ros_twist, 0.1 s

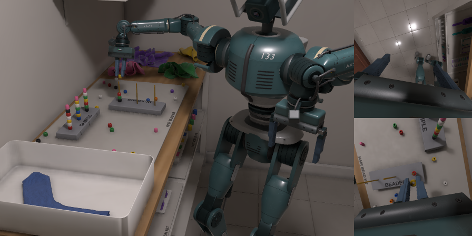R 151 -642 168, 34 17 -93, 47 -88 1, 16. L 428 311 278, 0 0 -100, 0 -100 0, 110. Base. Camera 1280 626 805, -69 -57 -46, -64 77 1

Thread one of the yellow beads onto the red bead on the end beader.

right_twist: {linear: {x: 0.089, y: 0.045, z: -0.020}, angular: {x: 0.00, y: 0.00, z: 0.00}}
right_gripper: {position: 0.007}
left_twist: {linear: {x: 0.000, y: 0.000, z: 0.000}, angular: {x: 0.00, y: 0.00, z: 0.00}}
left_gripper: {position: 0.110}
cmd_vel: {linear: {x: 0.000, y: 0.000}, angular: {z: 0.00}}
